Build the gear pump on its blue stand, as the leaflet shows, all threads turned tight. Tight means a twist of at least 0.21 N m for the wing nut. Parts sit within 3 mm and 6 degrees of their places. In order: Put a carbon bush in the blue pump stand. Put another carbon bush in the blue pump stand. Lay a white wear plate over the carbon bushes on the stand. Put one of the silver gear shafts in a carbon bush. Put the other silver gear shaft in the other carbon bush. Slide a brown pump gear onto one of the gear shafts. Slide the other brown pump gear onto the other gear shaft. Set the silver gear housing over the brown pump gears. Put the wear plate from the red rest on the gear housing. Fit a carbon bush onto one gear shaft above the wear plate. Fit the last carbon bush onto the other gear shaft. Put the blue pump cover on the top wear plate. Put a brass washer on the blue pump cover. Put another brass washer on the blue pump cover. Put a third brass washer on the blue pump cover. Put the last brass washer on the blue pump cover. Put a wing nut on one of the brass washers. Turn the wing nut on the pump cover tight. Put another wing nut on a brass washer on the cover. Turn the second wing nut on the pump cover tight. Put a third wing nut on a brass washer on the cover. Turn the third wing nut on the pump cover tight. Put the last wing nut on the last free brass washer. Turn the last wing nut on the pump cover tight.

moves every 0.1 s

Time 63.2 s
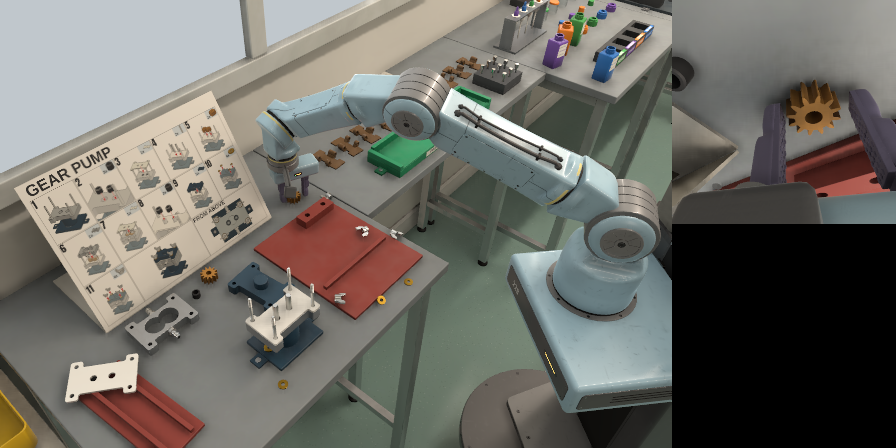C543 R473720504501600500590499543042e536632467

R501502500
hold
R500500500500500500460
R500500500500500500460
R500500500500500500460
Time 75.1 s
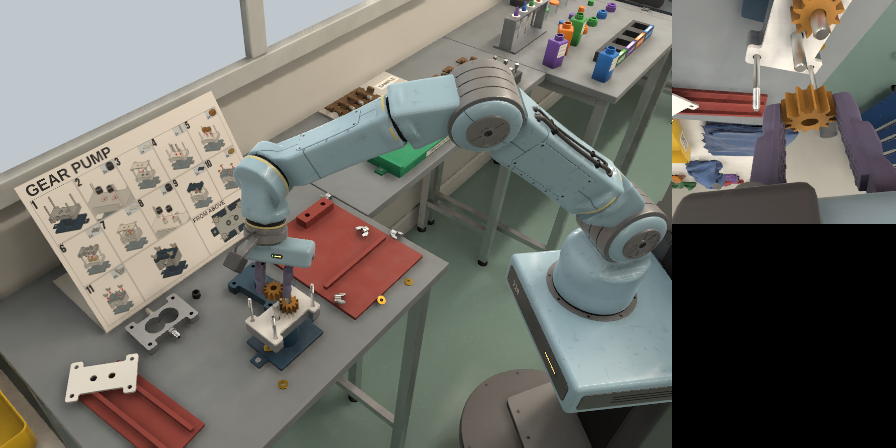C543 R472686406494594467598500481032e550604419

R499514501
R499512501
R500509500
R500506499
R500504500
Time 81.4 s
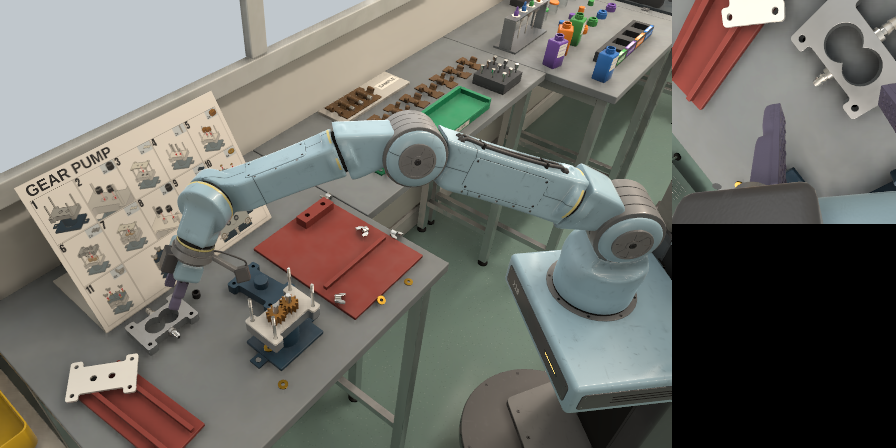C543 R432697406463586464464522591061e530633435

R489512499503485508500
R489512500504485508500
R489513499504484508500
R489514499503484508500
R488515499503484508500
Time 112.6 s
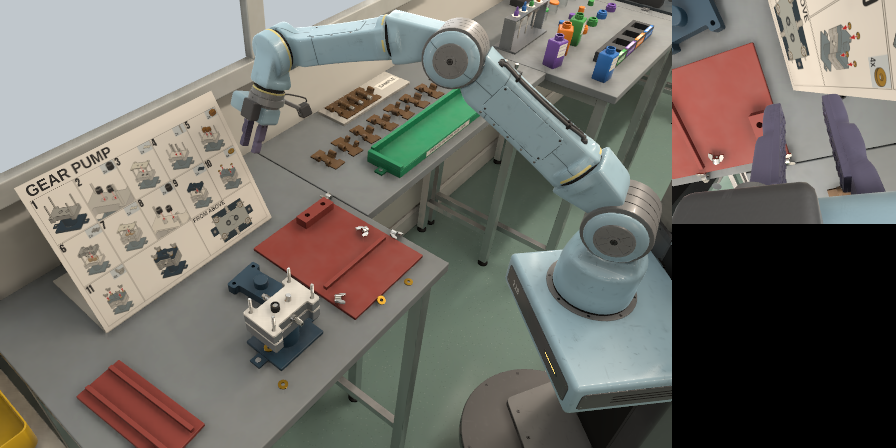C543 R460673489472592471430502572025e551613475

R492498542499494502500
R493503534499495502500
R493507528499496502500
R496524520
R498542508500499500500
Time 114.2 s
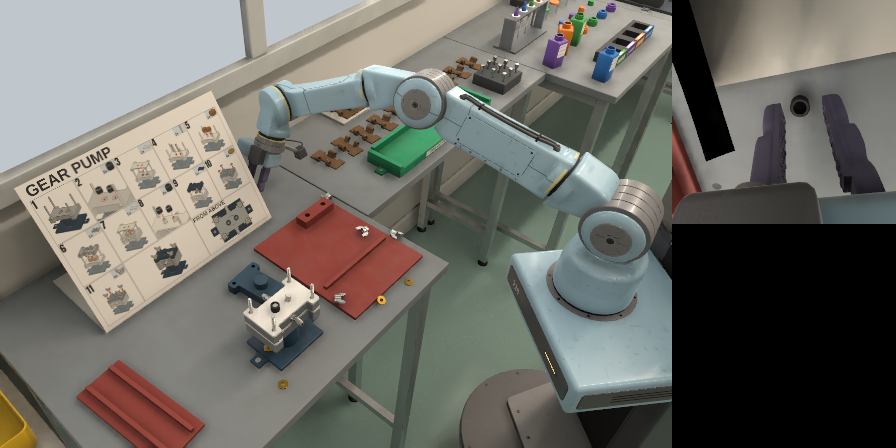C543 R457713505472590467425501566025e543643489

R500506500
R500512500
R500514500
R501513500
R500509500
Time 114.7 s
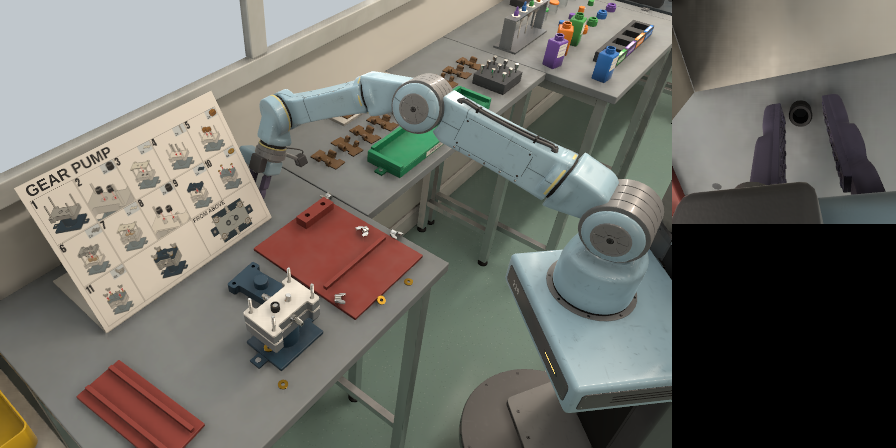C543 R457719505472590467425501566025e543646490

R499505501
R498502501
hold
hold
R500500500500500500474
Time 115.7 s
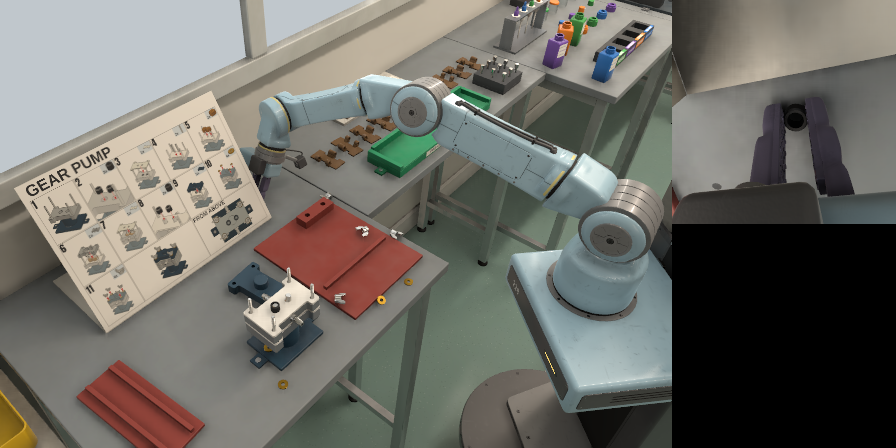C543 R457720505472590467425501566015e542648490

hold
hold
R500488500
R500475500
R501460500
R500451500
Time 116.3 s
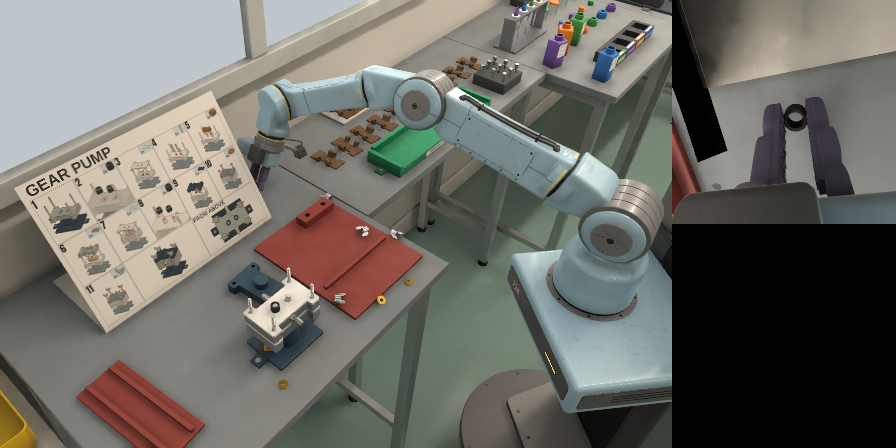C543 R457710505472590467425501566014e543642489

R500445500
R500446499
R500446498
R502450494
R505468483
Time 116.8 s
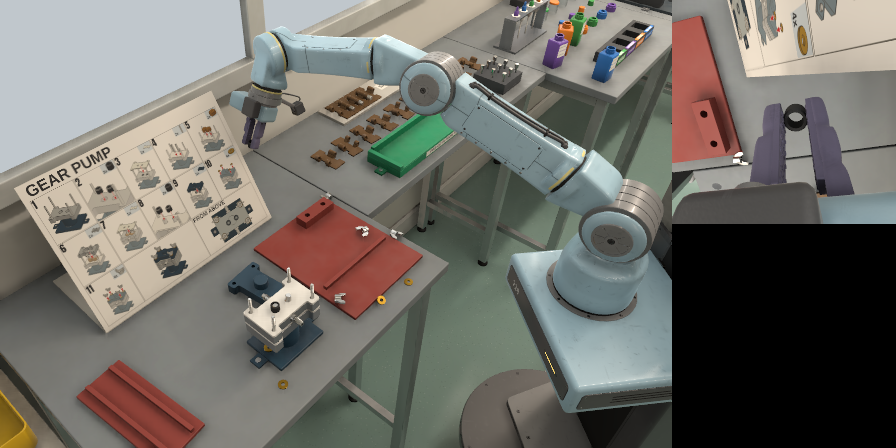C543 R457681504472590467425501566014e545632485

R508486471
R510497464
R512501456
R514503451e515464476
R515504448e513467475
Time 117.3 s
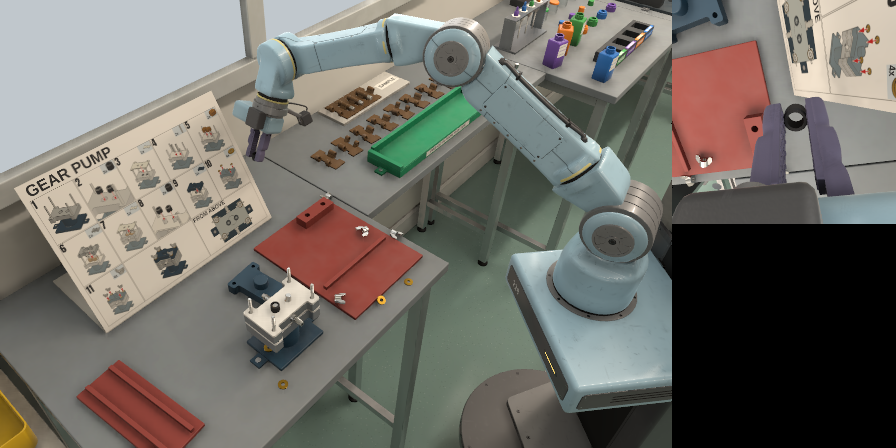C543 R462678483472590467425501566014e553612476

R515505447e512472476
R515505447e511476476
R515505447
R515504448
R515504448500499500500
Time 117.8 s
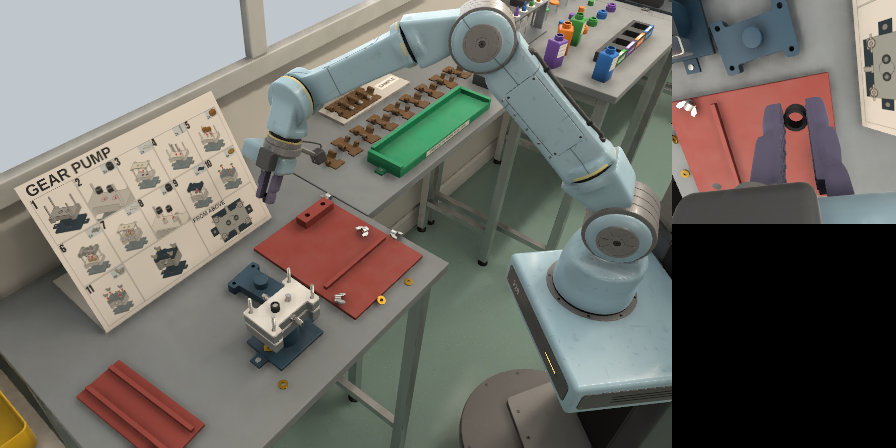C543 R470680454472590467425501566014e558599462

R515505448
R514505448
R514504447
R515504448
R515505448
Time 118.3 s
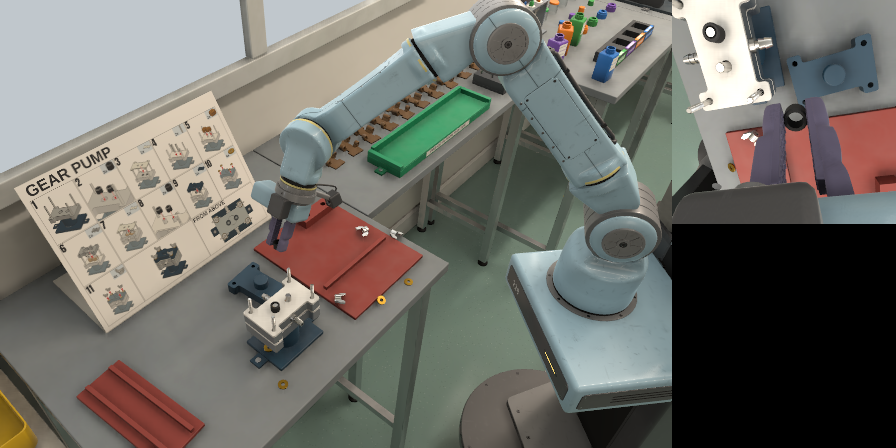C543 R477683425472590467424500565014e561593449

R513507452
R509511466
R505514481
R502509493
hold
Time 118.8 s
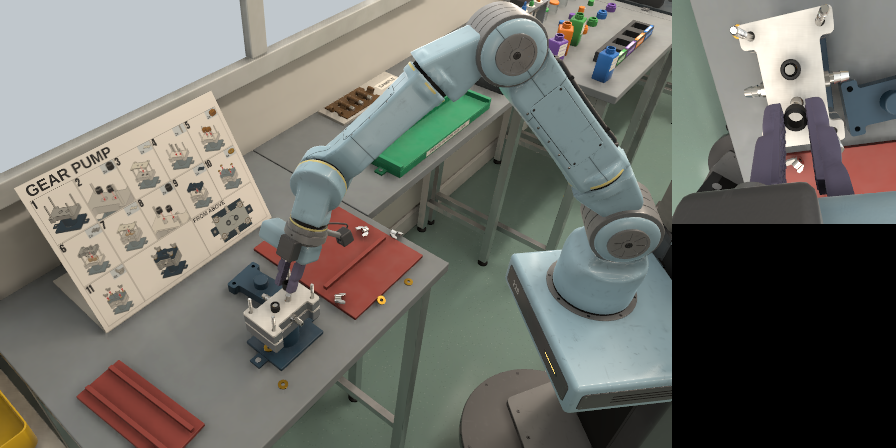C543 R481688409472590467424501565014e560593441

hold
R500500500
R500502500
R500507500
R499512501
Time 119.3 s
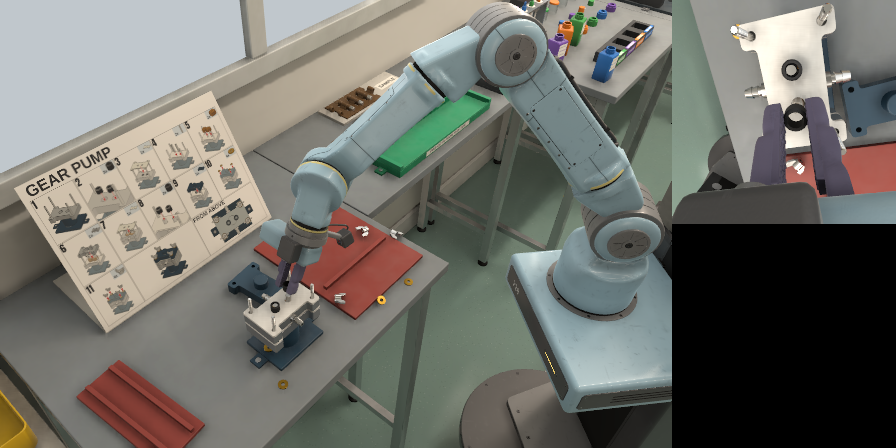C543 R482689409472590467424500565014e559593441

R499511501
R500507500
R501505500
R501505500
R500505500
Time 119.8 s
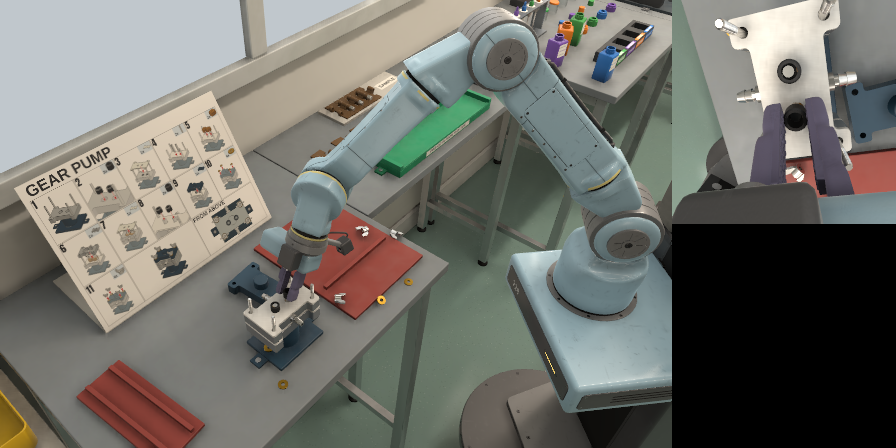C543 R482694409472590467424500565014e557595442

R500505500
R500506500
R500505500
R500503500
hold
hold
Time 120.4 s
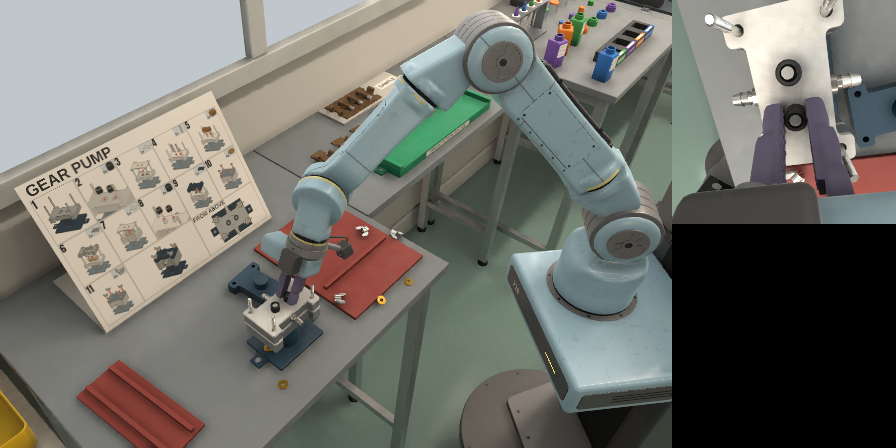C543 R482696409472590467424500565014e556596442

R500501500500500500510
R500501500500500500507
hold
hold
R500499500
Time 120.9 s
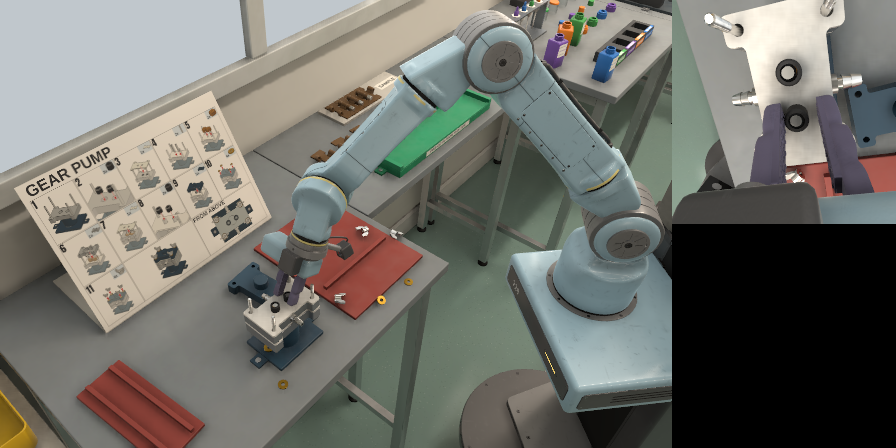C543 R482696409472590467424500565022e556596443

R501496499
R501489499
R501477500500500499500
R498467504501500498500
R493468513505498496500
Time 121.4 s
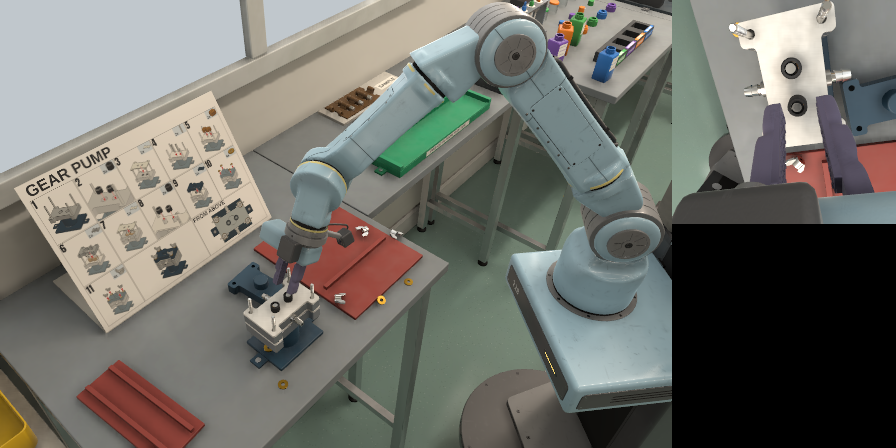C543 R482687410473591468424501565022e560592441

R487479522510497493515
R483501529513497491500
R482521532514497490500
R482535532513496490500
R483540530512496491500
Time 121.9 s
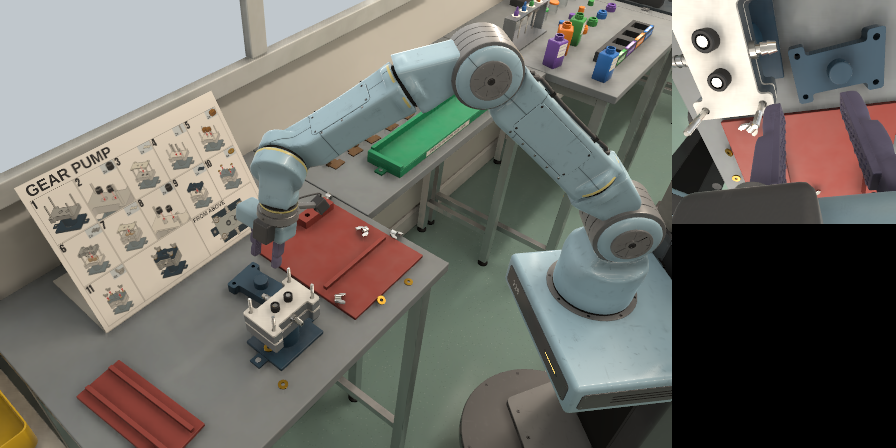C543 R473690425491599487420500561037e551601437

R486541525511497492500
R489541520509498494500
R494534512505499496500
R498523505
R499511501501500500500
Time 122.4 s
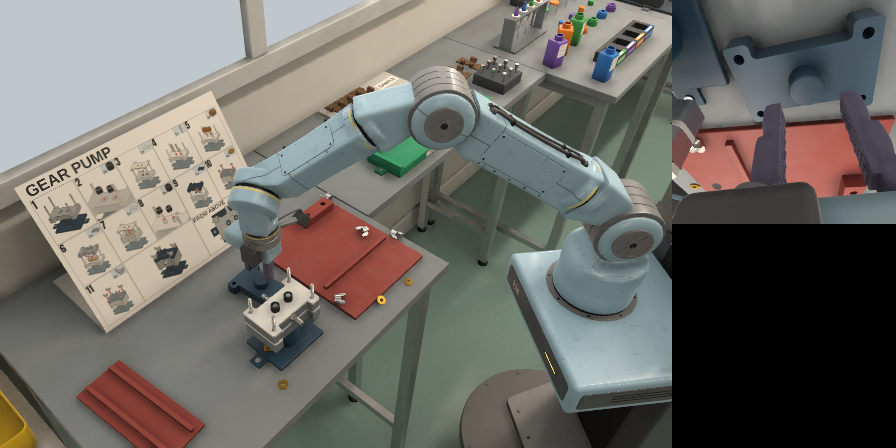C543 R469709434501600500418501558037e539616436

hold
hold
hold
R500505500
R500511500
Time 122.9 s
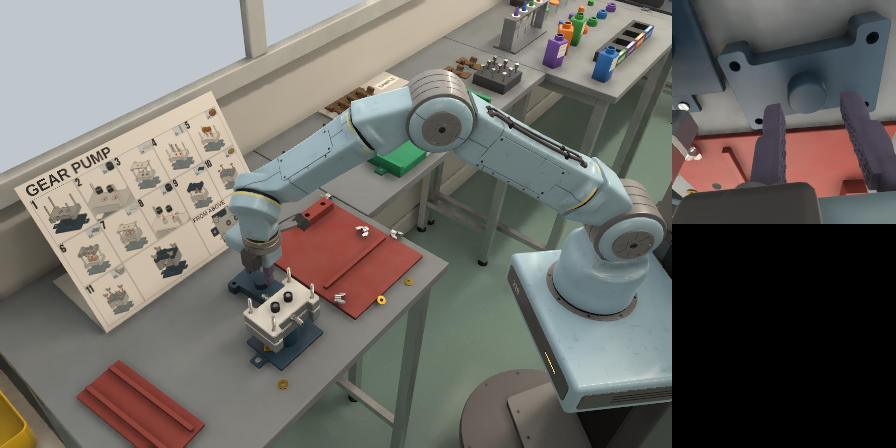C543 R469711434501600500418501558037e539617436

R500513500
R500510500
R499507500
R498504501
hold
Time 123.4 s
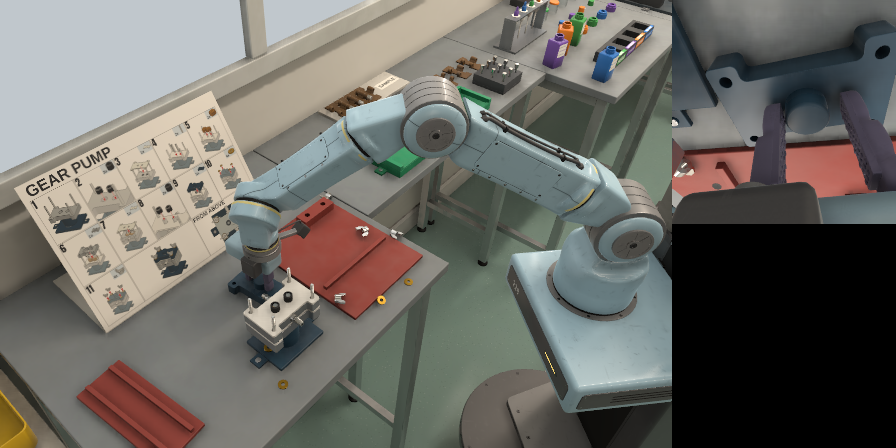C543 R468715434501600500418501558037e537620436

hold
R500500500500500501463
hold
hold
hold
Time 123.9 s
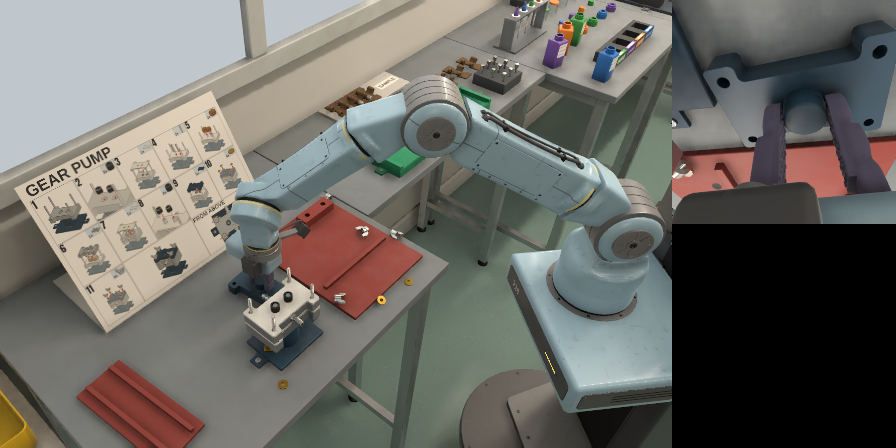C543 R468715434500600500418500558027e537619436

hold
hold
hold
hold
R501489500
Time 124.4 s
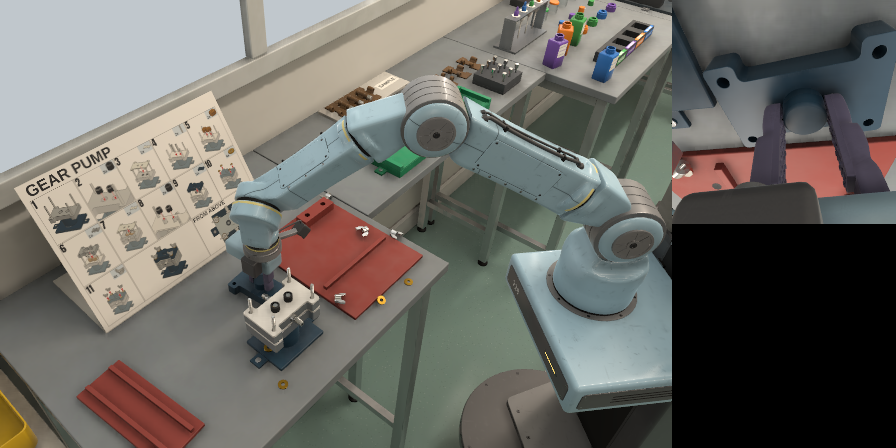C543 R469715434501600500418500558027e537619436

R501476500
R500461500
R500451499500501500500
R500447497500505500500e515479492
R502449494500509500500
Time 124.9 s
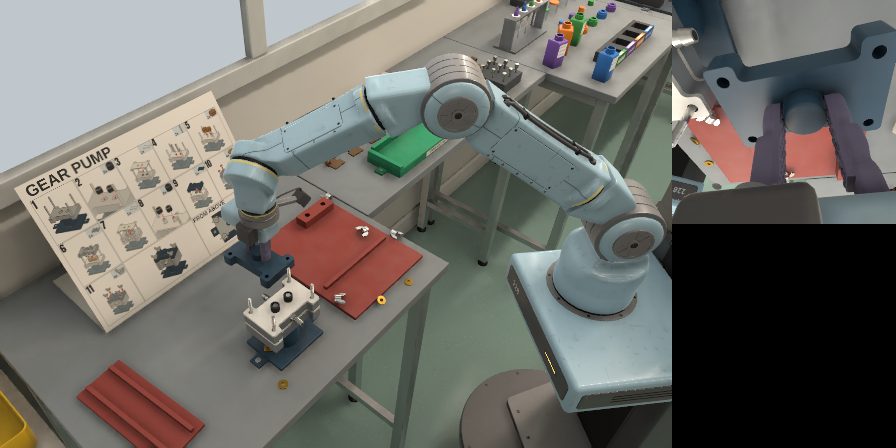C543 R469692433501600500422500562027e543610435

R502460491500513500500
R503470490500517500500
R503480489500518500500
R503484489500518500500
R503488490500518500500
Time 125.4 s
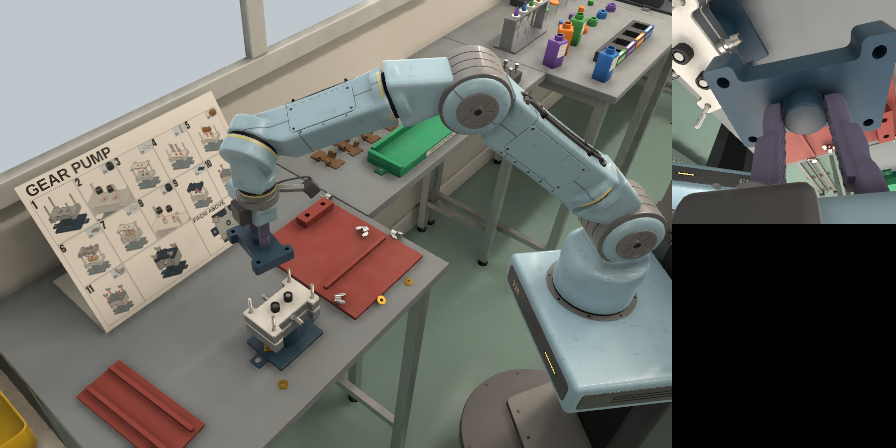C543 R470679428501600500446500584027e548604430

R503490490500518500500
R503492490500518500500
R503494489500518500500
R504495489500518500500
R504496488500518500500
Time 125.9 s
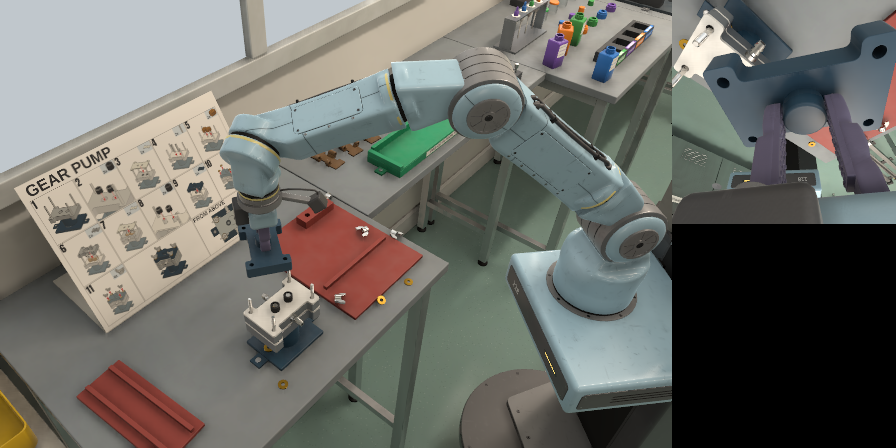C543 R472676422500600500478500597027e550602424

R503497490501518500500
R503498489500518500500
R504499489500518500500
R504499490500518500500
R503499490500517500500
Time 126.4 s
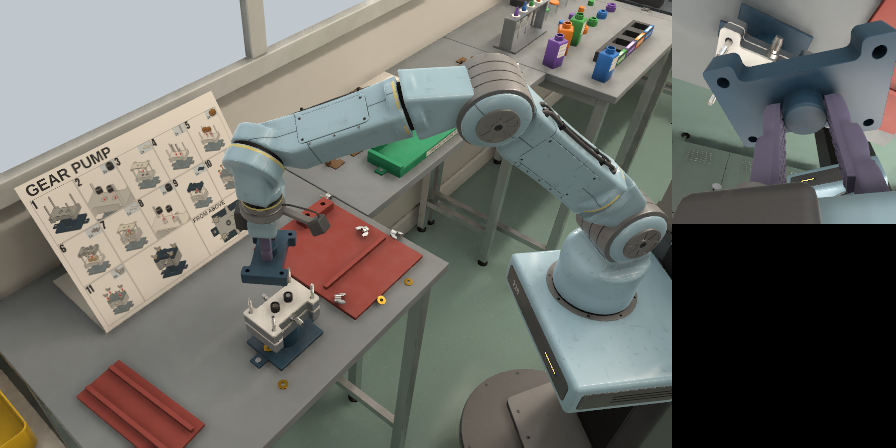C543 R473675416500600500512500599027e552602419

R503500490500517500500
R504501489500518500500
R504501489500518500500
R503501489500518500500
R503502490500518500500
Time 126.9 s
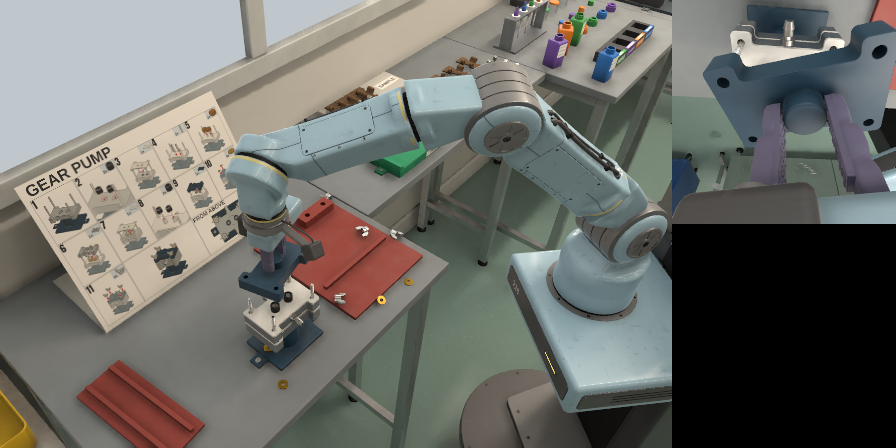C543 R475676410500600500545500589027e554602413

R503504490500517499500
R503506490500516499500
R503508492500513500500
R502509495501509500500
R501505498500504500500
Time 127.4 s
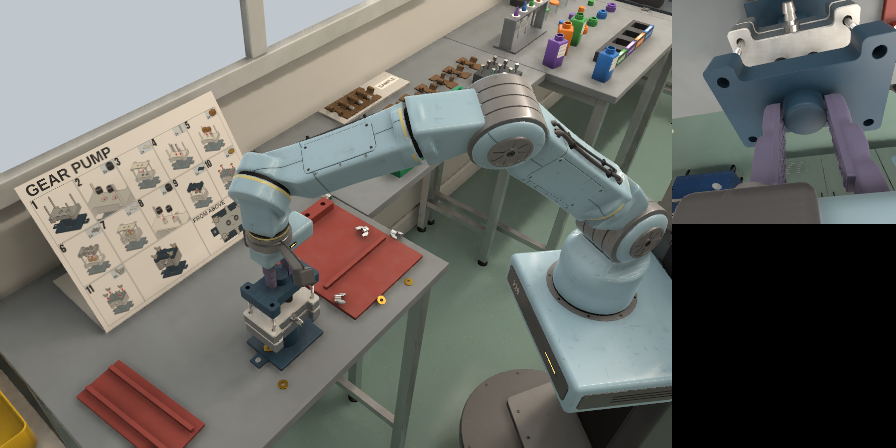C543 R476681406501600501565499576027e554603408

hold
hold
hold
R500500500
R500501500501500500500
R500503500
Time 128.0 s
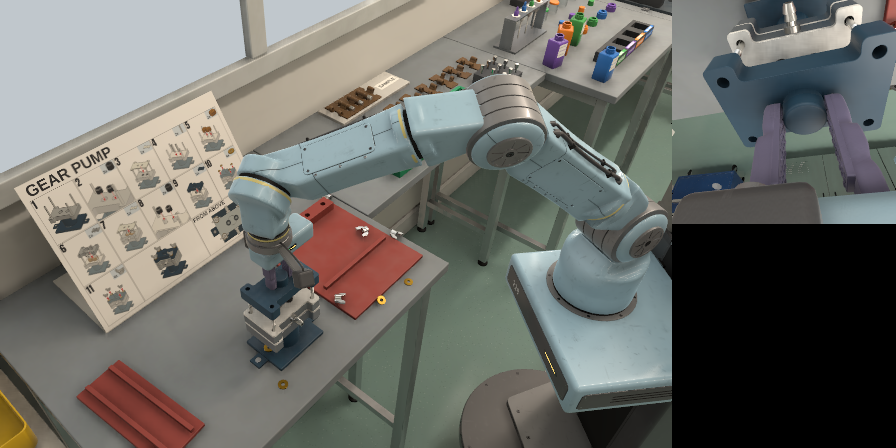C543 R476681406501600501565499576027e554604408

R500503500
R501504500
R501505500
R500509500
R500513500
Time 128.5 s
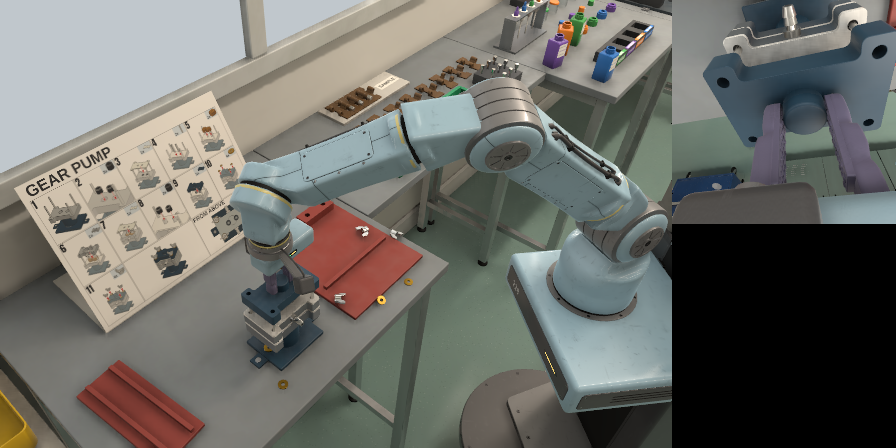C543 R476685406501600501565499576027e553605407

R500514500
R500513500
R500509500
R500505500
hold
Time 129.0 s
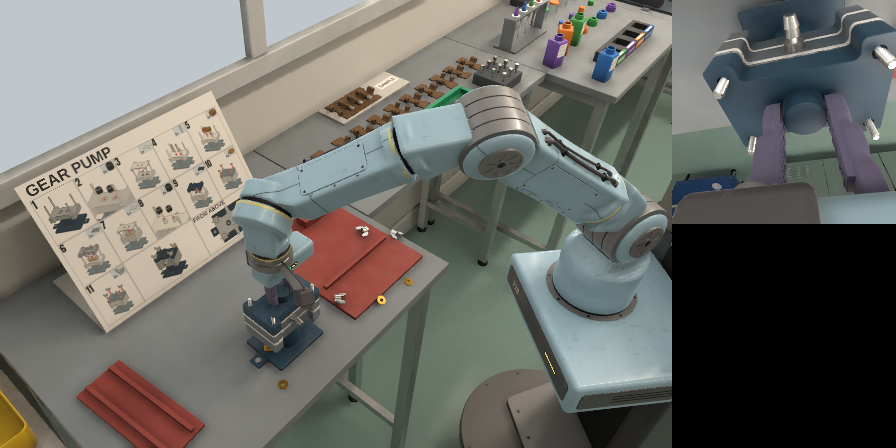C543 R476691406501600501565499576027e551607407

hold
R500501500500501500510
R501501500500501500507
hold
hold
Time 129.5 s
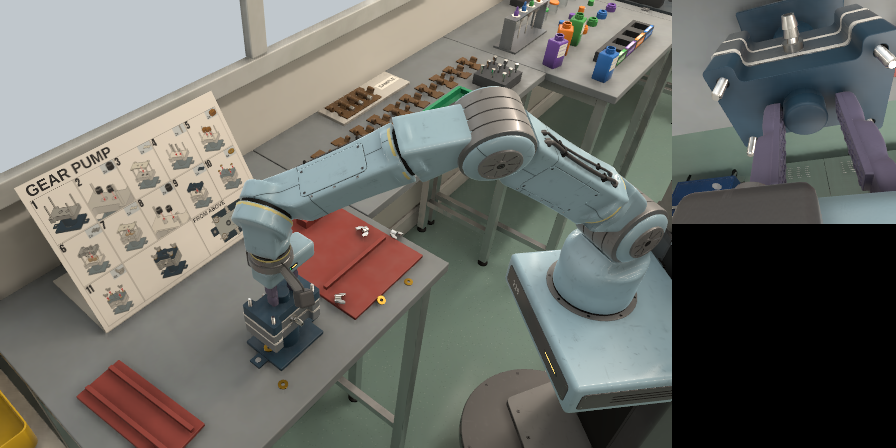C543 R476691406501600501566498575034e551607407

R500499500
R499496500
R499490499
R499477499
R502467500500499501500
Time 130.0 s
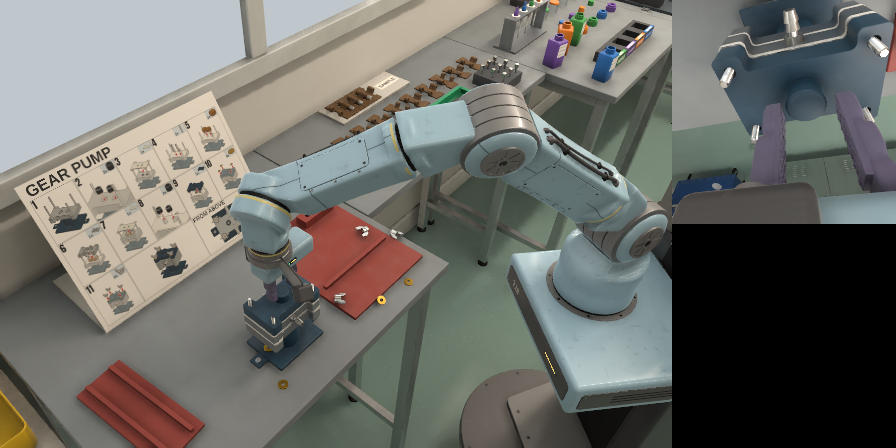C543 R476686406501600501566498575034e552606407

R515474508502499504500
R529489515505500506493
R538505519507500508500
R539516520508500509500
R540521521508500509500
